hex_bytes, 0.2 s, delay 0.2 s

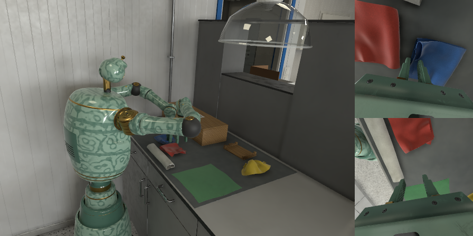R 53 604 1286, -1 100 -1, 88 1 48, 45. L -20 718 1529, 0 100 0, -49 0 87, 19. Base. Camera 1644, 2 34 94, 100 -5 0

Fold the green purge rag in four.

80080080080080080097781C7E47597EF803800C55800800800
